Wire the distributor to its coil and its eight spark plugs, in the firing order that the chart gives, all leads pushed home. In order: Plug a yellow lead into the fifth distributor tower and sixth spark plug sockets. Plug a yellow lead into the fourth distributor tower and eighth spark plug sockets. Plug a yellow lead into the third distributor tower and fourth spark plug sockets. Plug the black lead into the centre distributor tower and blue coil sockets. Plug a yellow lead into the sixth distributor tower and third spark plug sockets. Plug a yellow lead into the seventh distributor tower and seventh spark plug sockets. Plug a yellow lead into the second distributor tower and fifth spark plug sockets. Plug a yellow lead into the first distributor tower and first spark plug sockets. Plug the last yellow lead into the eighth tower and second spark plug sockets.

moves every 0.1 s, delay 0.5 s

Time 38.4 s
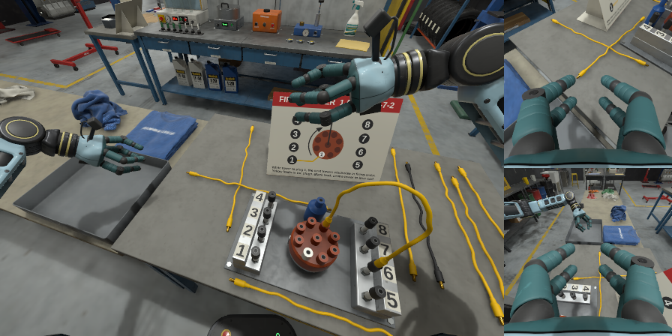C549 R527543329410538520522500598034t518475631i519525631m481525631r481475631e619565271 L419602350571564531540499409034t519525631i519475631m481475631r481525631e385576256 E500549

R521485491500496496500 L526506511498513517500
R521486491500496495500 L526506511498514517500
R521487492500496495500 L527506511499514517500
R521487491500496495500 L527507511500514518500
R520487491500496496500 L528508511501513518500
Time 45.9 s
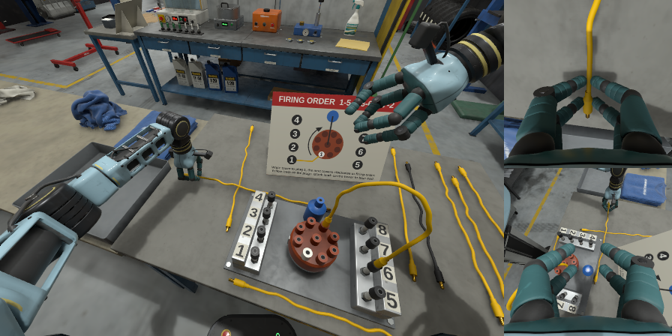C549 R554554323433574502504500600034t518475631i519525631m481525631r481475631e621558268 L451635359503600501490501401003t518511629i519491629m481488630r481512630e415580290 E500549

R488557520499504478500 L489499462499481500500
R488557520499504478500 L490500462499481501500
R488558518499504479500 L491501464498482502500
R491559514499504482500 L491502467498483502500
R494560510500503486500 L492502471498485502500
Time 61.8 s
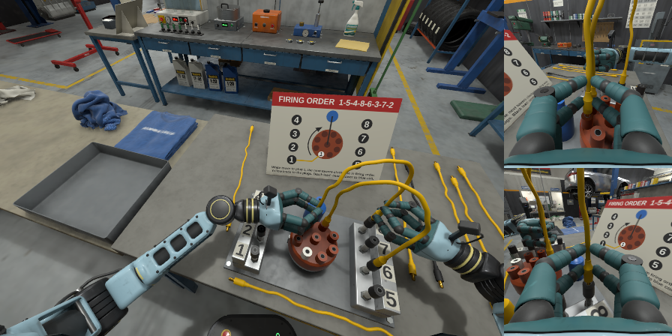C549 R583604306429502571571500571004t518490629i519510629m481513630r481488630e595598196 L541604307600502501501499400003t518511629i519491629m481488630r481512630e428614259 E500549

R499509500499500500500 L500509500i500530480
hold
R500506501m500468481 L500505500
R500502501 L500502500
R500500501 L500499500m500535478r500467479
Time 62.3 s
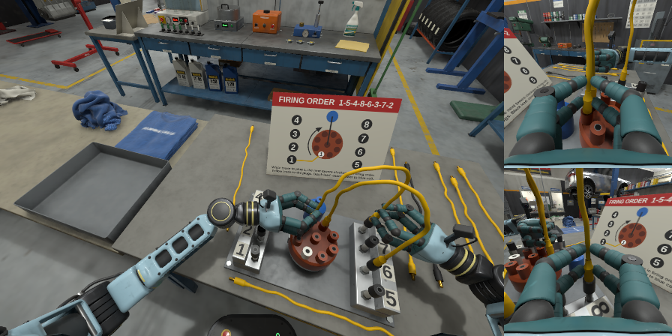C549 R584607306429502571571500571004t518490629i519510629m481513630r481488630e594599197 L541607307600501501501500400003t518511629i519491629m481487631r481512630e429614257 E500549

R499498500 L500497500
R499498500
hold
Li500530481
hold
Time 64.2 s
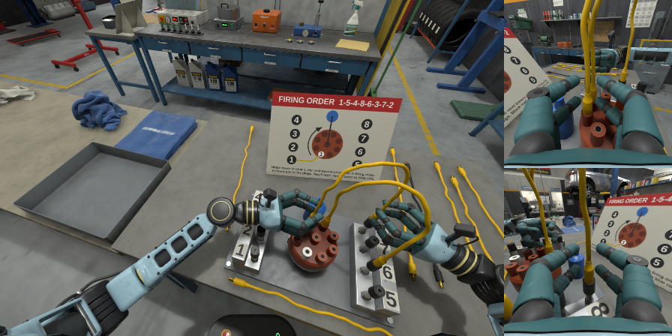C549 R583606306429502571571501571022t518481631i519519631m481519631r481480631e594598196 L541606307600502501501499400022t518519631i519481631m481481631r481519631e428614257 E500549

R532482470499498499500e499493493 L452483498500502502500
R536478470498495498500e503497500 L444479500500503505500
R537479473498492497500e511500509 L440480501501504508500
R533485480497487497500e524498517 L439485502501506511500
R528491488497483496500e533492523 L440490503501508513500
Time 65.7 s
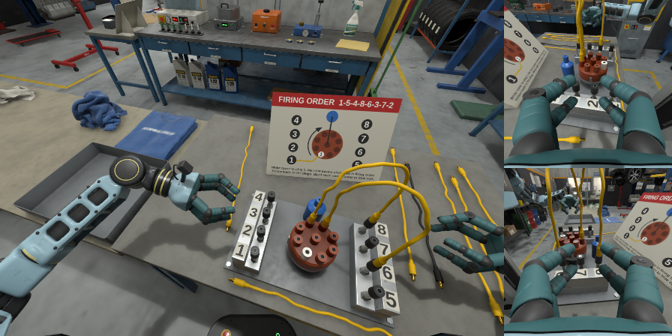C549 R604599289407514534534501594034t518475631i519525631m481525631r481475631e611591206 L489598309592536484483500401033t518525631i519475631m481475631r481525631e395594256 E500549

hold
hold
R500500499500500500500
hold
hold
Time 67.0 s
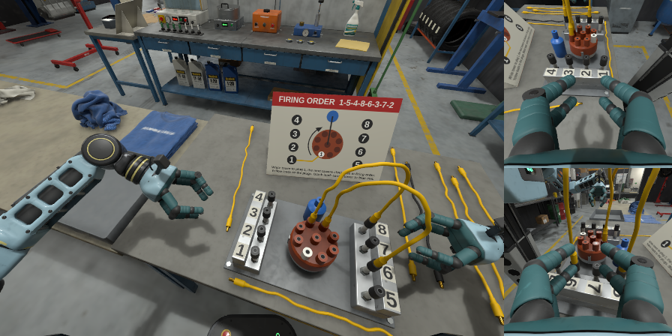C549 R590601288402518508508500600034t518475631i519525631m481525631r481475631e615589212 L473599310582553477473500404034t518525631i519475631m481475631r481525631e390585258 E500549

L500500499 B501502495
B502505486
R499499499 B503509475
B505512465
B507515455
B508518447
B509521439
B511524433
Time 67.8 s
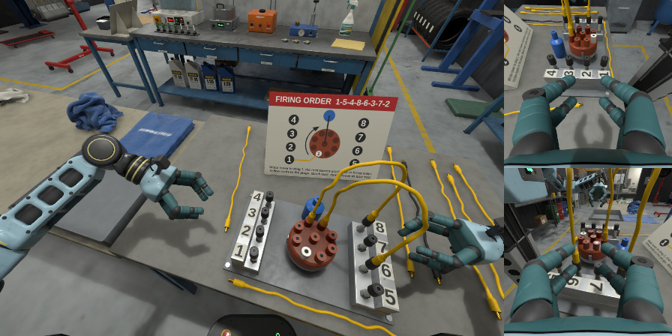C549 R590602288402518508508500600034t518475631i519525631m481525631r481475631e615589213 L473599310582553477473500404034t518525631i519475631m481475631r481525631e389585257 E500549

B512525427
B512526423
B513527420
B513528418
B513528418
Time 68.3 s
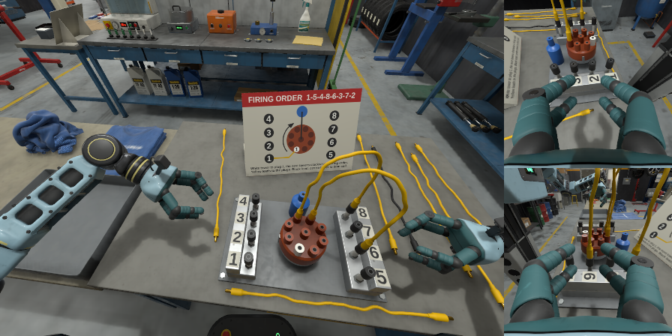C549 R590601288402518508508500600034t518475631i519525631m481525631r481475631e616589215 L473599310582553477473500404034t518525631i519475631m481475631r481525631e390585255 E500549

B513528420
B513527423
B512525426
B511523431
B509521438
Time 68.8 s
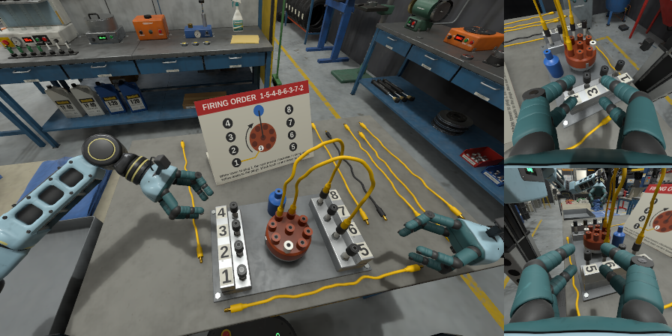C549 R590601288402518508508500600034t518475631i519525631m481525631r481475631e617589215 L473599310582553477473500404034t518525631i519475631m481475631r481525631e390585254 E500549

B508519446
B507516454
B506513463
B504509473
B502505484
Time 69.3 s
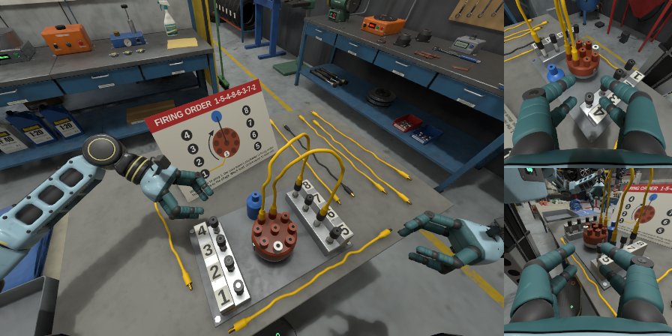C549 R590601288402518508508500600034t518475631i519525631m481525631r481475631e616589212 L473599310582553477473500404034t518525631i519475631m481475631r481525631e390585258 E500549

hold
hold
hold
hold
R497500499500499500500 L498500500
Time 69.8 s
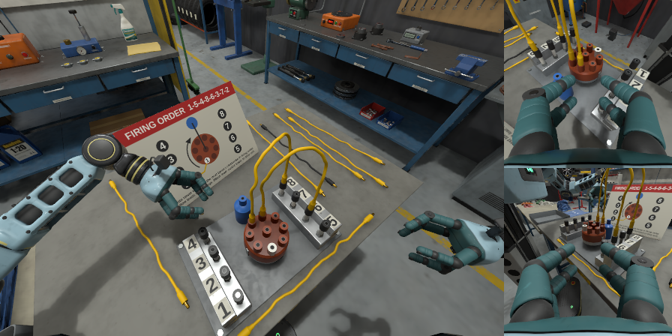C549 R590601287402518508508501600034t518475631i519525631m481525631r481475631e616589212 L473599310582553477473500404034t518525631i519475631m481475631r481525631e390585257 E500549

R488500496500495499500 L490499499501502503500
R476501492500491498500 L482498499502504507500
R460503491500486497500 L471499499504506511500
R447504491501484497500 L464500500504506512500
R439504492501483496500e505499513 L461501501504506513500
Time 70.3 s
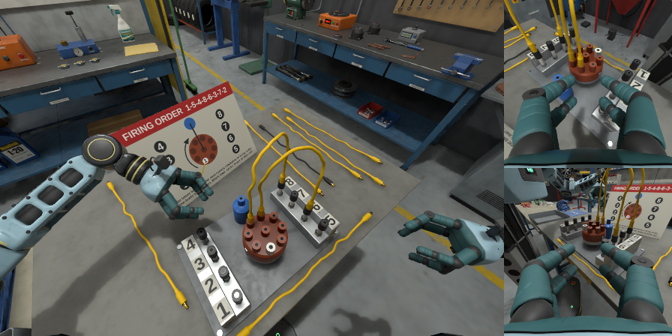C549 R590601287402518508508500600034t518475631i519525631m481525631r481475631e615589212 L473599310582553477473500404034t518525631i519475631m481475631r481525631e389585258 E500549

R437502493501484495500 L460501501504506513500
R437501493501485494500 L461502501505506513500
R438500493502487494500 L462503501505506512500
R441500494503489493500 L465504501505506511500
R445499496503491493500 L467505501504505510500
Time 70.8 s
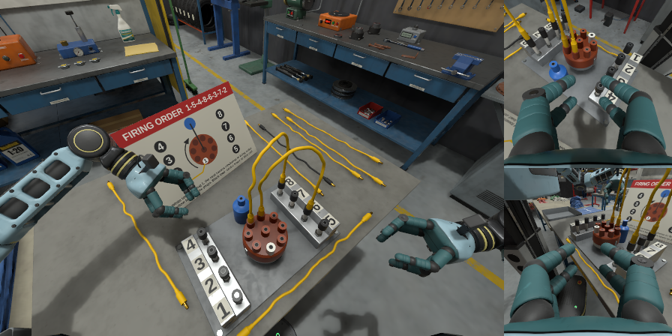C549 R575603285403522491491500600034t518475631i519525631m481525631r481475631e615590214 L463599310573564475467500406034t518525631i519475631m481475631r481525631e387581259 E500549

R450498497503493492500 L470506501504504510500
R452497498503494492500 L471506502504504510500
R450496498504495491500 L470508503505504510500
R447495498505496490500 L467509504505505510500
R444494498506498488500 L465510505506505510500
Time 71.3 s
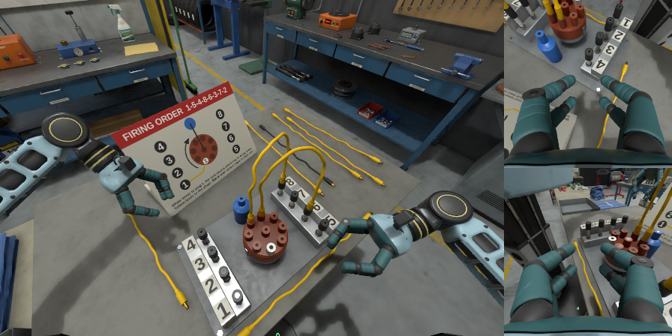C549 R548604282410531471469500595034t518475631i519525631m481525631r481475631e619590223 L446601311558577474459500409034t518525631i519475631m481475631r481525631e384575257 E500549

R444494499507500487500 L465510506506505511500
R446494499507503486500 L465511507506504511500
R448495498507505485500 L467510508505504510500
R451495497507507485500 L468509510505504509500
R454496497507509485500 L470508511505504509500
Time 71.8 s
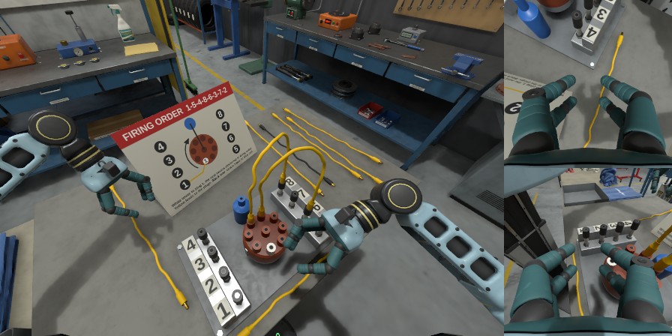C549 R528603281417543464460501592034t518475631i519525631m481525631r481475631e617593239 L433605313546586476454500411034t518525631i519475631m481475631r481525631e382571255 E500549

R456497497506511486500 L471508512505504508500
R459499496505513486500 L473507513505504508500
R461500495505514486500 L474506515505504507500
R463501494504516485500 L475505516505504507500
R466502494503517486500 L477503516505504506500
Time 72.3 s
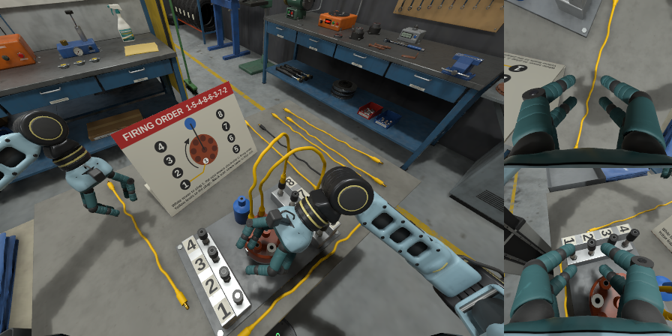C549 R502602281430565472464501593034t518475631i519525631m481525631r481475631e603600261 L417610317530593481447500415034t518525631i519475631m481475631r481525631e381569254 E500549

R469503494502517486500 L479502516504504506500
R472504494502518487500 L481501517504503505500
R474505494501518487500e453488515 L482501517504503505500
R476506493500519488500e457483515 L482501517504503504500
R477506493500518489500e461478515 L483501517503503504500
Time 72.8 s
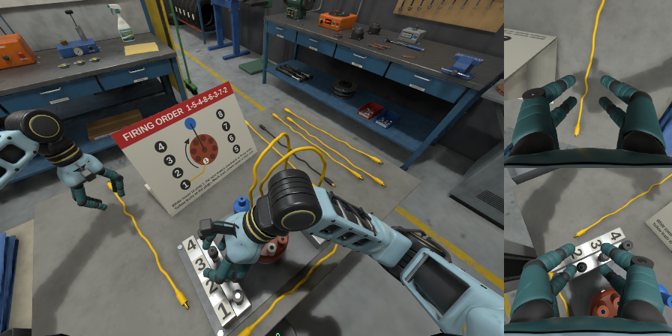C549 R485603280443581490484501599034t518475631i519525631m481525631r481475631e582600278 L404613324519597486442500419034t518525631i519475631m481475631r481525631e382569256 E500549

R478507493499518489500e463476513 L484501517503503504500
R479508494498519489500e464476510 L485501518503503504500
R480509494497519490500e466478506 L485502517503503504500
R482510494497519490500e468479504 L485503517503503503500
R483511493496519491500e470480501 L486503517503503503500
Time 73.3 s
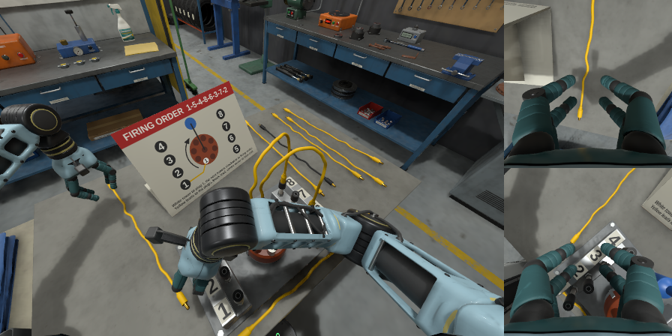C549 R472605278460592504511501599034t518475631i519525631m481525631r481475631e561595287 L395614332512599491438500422034t518525631i519475631m481475631r481525631e385571261 E500549

R483513494496519491500e472482499 L486504518504503503500
R484515494495519491500e474484497 L487506517503503504500
R486517494495518492500e477486496 L488508517503503504500
R490514495496513495500e484491496 L488512517503503503500
R495508497498507498500 L489515516503503503500
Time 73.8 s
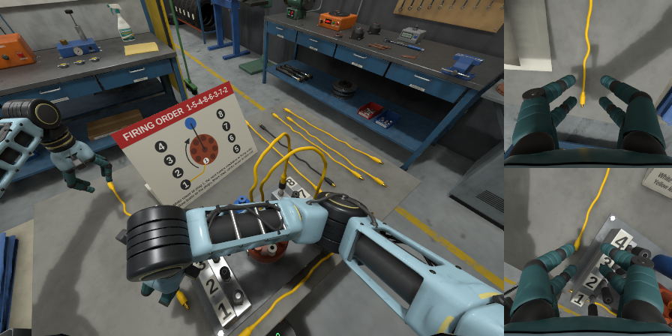C549 R464609276477597509537500593034t518475631i519525631m481525631r481475631e545585291 L388615339508599493435500424034t518525631i519475631m481475631r481525631e388571267 E500549

L493512510503502503500
hold
hold
R501499499500500500500
R501499499
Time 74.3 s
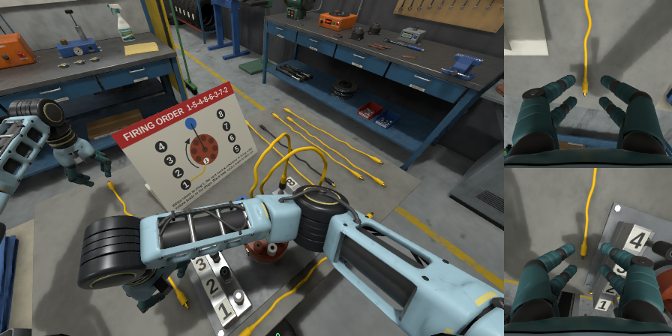C549 R458616274493600507561499579034t518475631i519525631m481525631r481475631e534578290 L381619347503600496431500427034t518525631i519475631m481475631r481525631e393571274 E500549

hold
hold
R502499499 L503498500
R503500499 L504498500
hold
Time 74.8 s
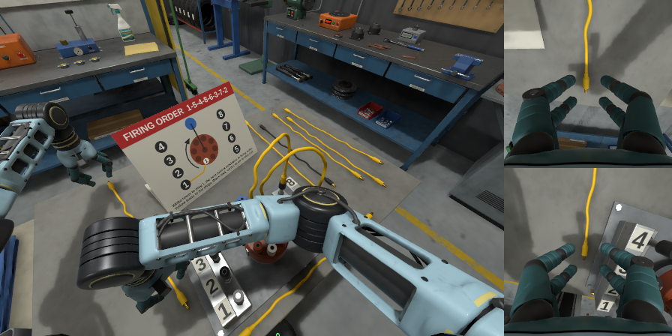C549 R457617273493600506562500578034t518475631i519525631m481525631r481475631e533578289 L379622350501600499430500429034t518525631i519475631m481475631r481525631e394571275 E500549

hold
R501499499
hold
hold
R502499499 L503499499500501500500
R504500500500501500500 L507499502 B500501504
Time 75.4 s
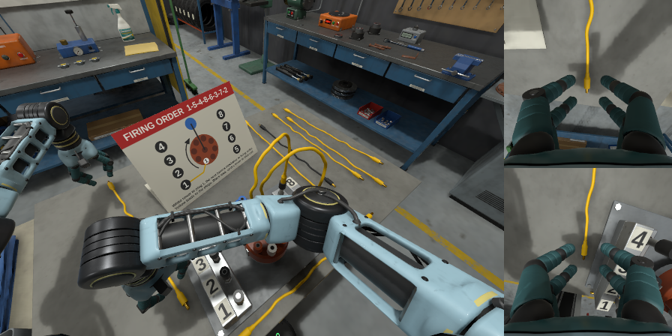C549 R457617273493600506562500578034t518475631i519525631m481525631r481475631e534579289 L379622350501600499430500429034t518525631i519475631m481475631r481525631e394571276 E500549

R507500501500502500500 L512499506500502500500 B501501510
R509500502500503500500 L517499510500503500500 B502502514
R511499503500504500500 L520499513500504500500 B502502517
R511500504500504500500 L523499514500504500500 B502502518
R511499502500504500500 L522498512501504500500 B502502516
R509500501500503500500 L518498509501503500500 B501502512
R506499501500502500500 L512499505 B500501507
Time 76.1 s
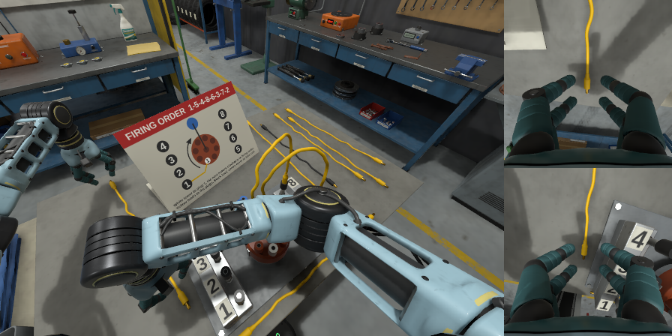C549 R458617274493600506563500578034t518475631i519525631m481525631r481475631e534579290 L381622351501600499429500430034t518525631i519475631m481475631r481525631e395572277 E500549

L506499501500501500500
R503499499
R502500499
L501499499
hold
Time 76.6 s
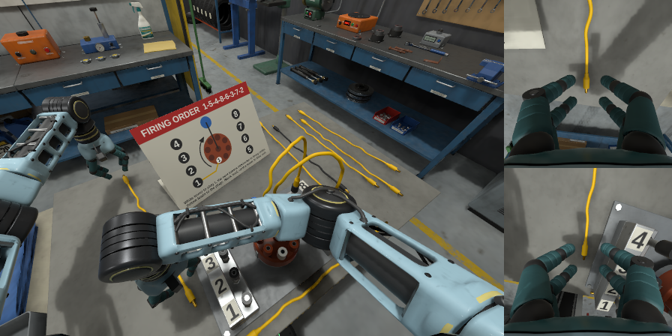C549 R462617275493600506567500574034t518475631i519525631m481525631r481475631e538580291 L389622357501600499425500433034t518525631i519475631m481475631r481525631e400572281 E500549

hold
hold
R499515498498503498500t500504500i500495500m500495500r500505500 L502511499501500501500t500495500i500505500m500505500r500495500
R497531497496507496500t500505500i500494500r500506500 L502522499501501501500m500506500
R496543496495509495500m500494500 L502522498501501501500t500495500i500505500r500495500
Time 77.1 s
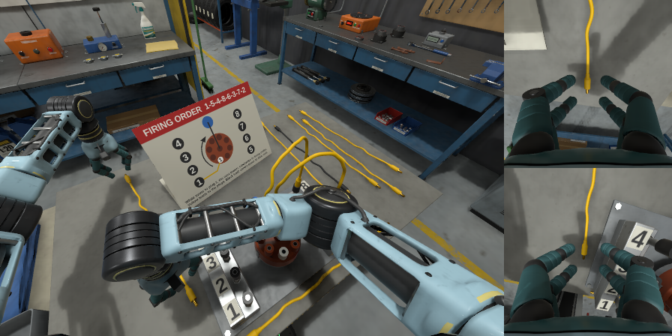C549 R463617275493600506568500573034t518475631i519525631m481525631r481475631e538580291 L391622358501600499424500434034t518525631i519475631m481475631r481525631e401572282 E500549

R496544496495509496500i500498500m500498500r500502500 L501514498t500496499i500506498m500506498r500494498
R498537497497506497500t500506499i500490497m500489497r500510497 L501515498501501501500t500491497i500515495m500515495r500485495
R500528498t500502500i500498500m500498500r500502500 L502523499502501501500t500499500i500501500m500501500r500499500
R501521499t500506498i500489496m500489496r500511496 L502529499t500502501m500497501
R501519499t500499501i500502501m500503501r500497501 L502528499
R501517499i500503501r500497501 L501523498i500496501
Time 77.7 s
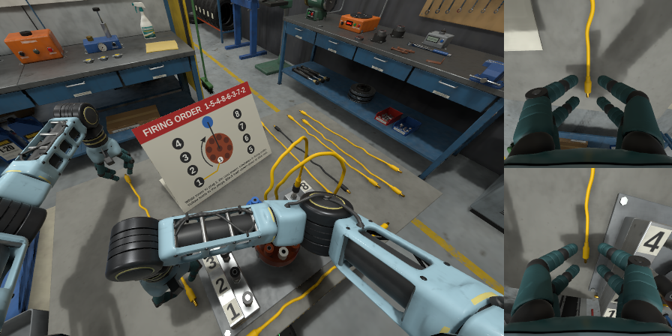C549 R462626275498600502573500569025t518479631i519521631m481521631r481479631e537583288 L391628358500600499424500435025t518520631i519479631m481480631r481521631e401574282 E500549

R501514499 L501517498
R501509499 L501510499
R501506499 L501505499
hold
hold
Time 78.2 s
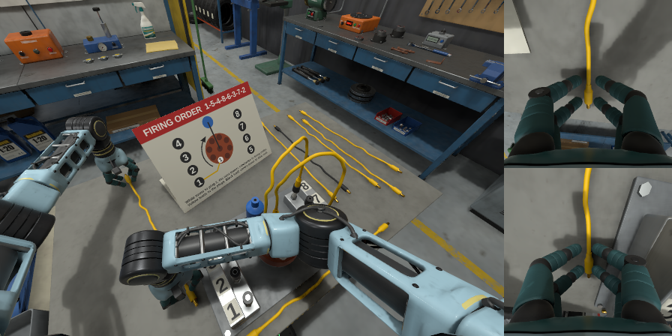C549 R461639274501600500576499565012t518484630i519513629m481513629r481487629e536588285 L391638358500600501423500436019t518518631i519483631m481483631r481517631e403577282 E500549

hold
Rt500505500i500495500m500495500r500505500 Lt500496500i500504500m500504500r500495500
hold
Lm500504500
Rt500501500i500499500m500499500r500501500 Lt500496500i500504500m500504500r500495500
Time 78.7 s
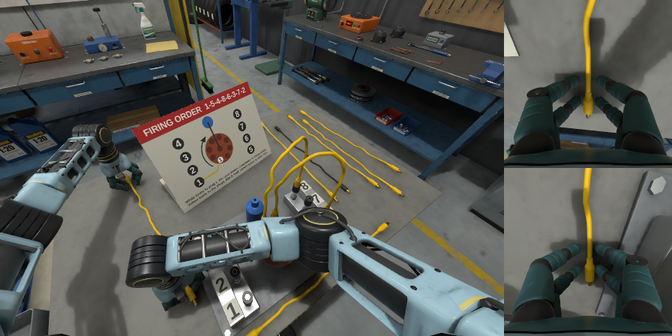C549 R461643275500600500576500565019t518482631i519518631m481518631r481482631e536589285 L391643358499600501423500436021t518519631i519481631m481481631r481519631e404578283 E500549

Rt500508496i500487494m500486494r500514494 Lt500496500i500504500m500505500
Rt500516492i500475486m500473486r500527486 Lt500496500i500504500m500499500r500500499
Rt500522488i500467479m500465478r500535478 Lt500493497i500511495m500513494r500487494
Rm500466478 Lt500486492i500523487m500526486r500473486
R501501500r500534478 Lt500480489i500531481m500535479r500465479
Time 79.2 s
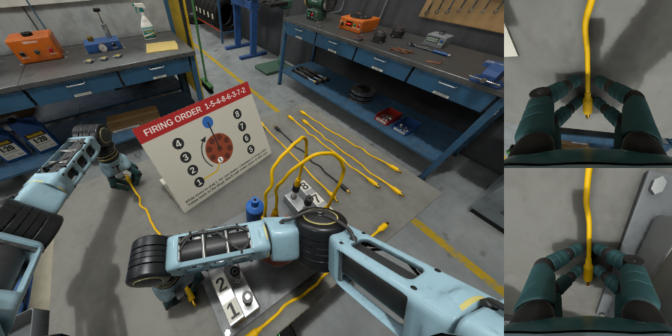C549 R461643275500600500576500565011t518487631i519514631m481515631r481485631e536589285 L391643358499600501423500436015t518516631i519484631m481485631r481515631e405578283 E500549

R501498500 L501497499i500529481
R501493500e500495504 L501492499t500479489i500530480m500534478r500465478
R501484500e499492505 L501483499m500534478
R502478499e499491505 L501477498
R502482498 L502480498
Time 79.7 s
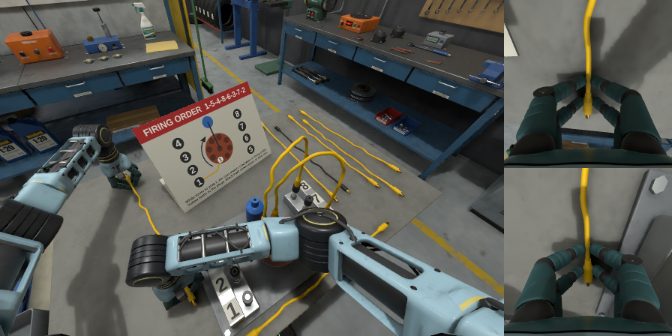C549 R461643274501600499576500565003t518490629i519509629m481512630r481487630e536589285 L391643358499600501423500436004t518511629i519491629m481487630r481513630e405579283 E500549

R501490498 L501489497
hold
hold
R501500499
hold
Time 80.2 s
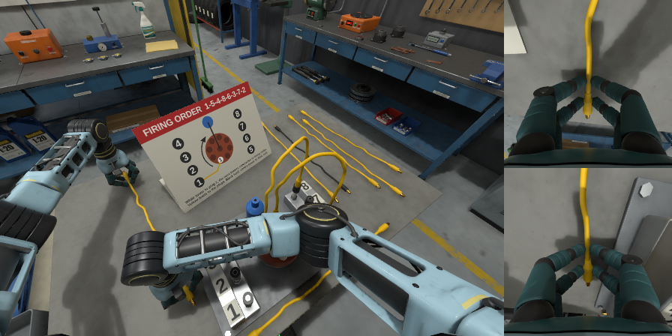C549 R461638274500600500576500565003t518490629i519509629m481512630r481487630e537587285 L391638358499600501423500436003t518511629i519491629m481488630r481512630e403578281 E500549

hold
hold
L501498498
R501500499
hold
hold
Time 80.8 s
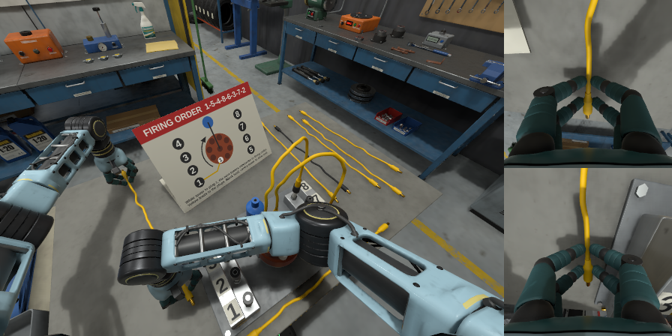C549 R461637274501600500576500565003t518489629i519509629m481512630r481487630e536587286 L391637358499600501423500436003t518511629i519491629m481488630r481512630e402577281 E500549

hold
B499500500
B497499500
L501499498 B496498500
B494498501
B493497501
B492497501
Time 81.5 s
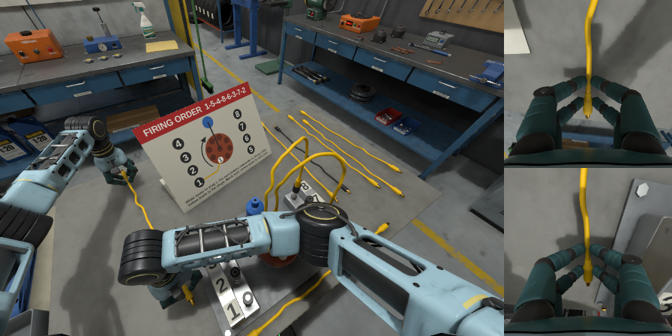C549 R461637274501600500576500565003t518489629i519509629m481512630r481487630e536587286 L391636358499600501423500436003t518511629i519491629m481488630r481512630e402577281 E500549

B492497500
B491496500
B490496501
B490496501
B490496501
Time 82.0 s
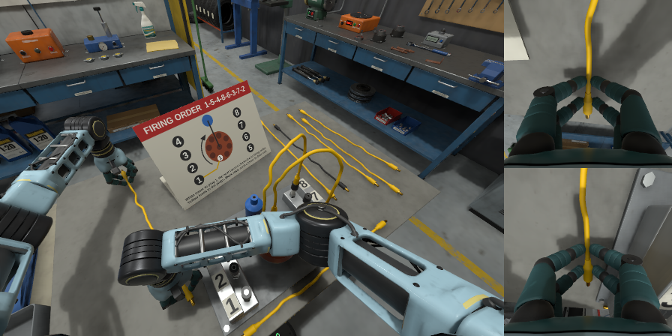C549 R461637274501600500576500565003t518489629i519509629m481512630r481487630e536587286 L391637358499600501423500436003t518511629i519491629m481488630r481512630e402577281 E500549

B491496501
Rt500521488 B491497501
B492497500
B492497500
B493497501
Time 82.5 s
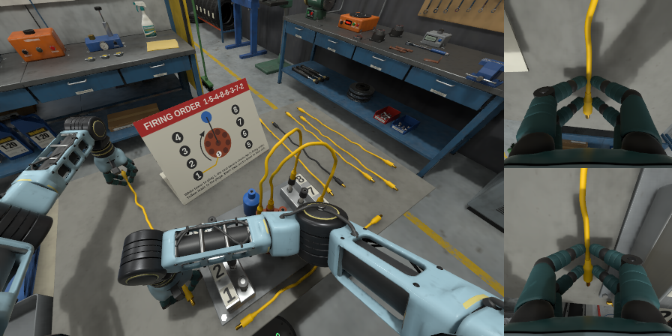C549 R461637274501600500576500565003t518489629i519509629m481512630r481487630e536587286 L391636358499600501423500436003t518511629i519491629m481488630r481512630e402577281 E500549

B495498501
B496498500
hold
hold
B499500500
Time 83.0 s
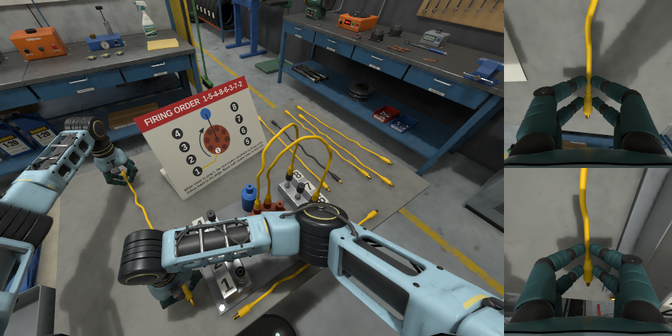C549 R461637274501600500576500565003t518489629i519509629m481512630r481487630e536587286 L391637358499600501423500436003t518511629i519491629m481488630r481512630e402577281 E500549

B498500501
B497499501
B495498500
B494497500
B493497501
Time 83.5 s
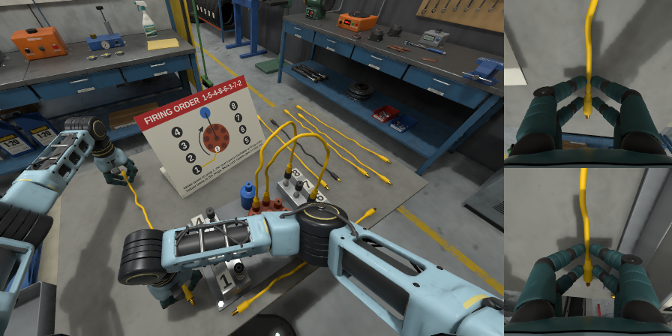C549 R461637274501600500576500565003t518489629i519509629m481512630r481487630e536587286 L391637358499600501423500436003t518511629i519491629m481488630r481512630e402577281 E500549

B492497501
B491497500
B491496500
B490496501
B490496501
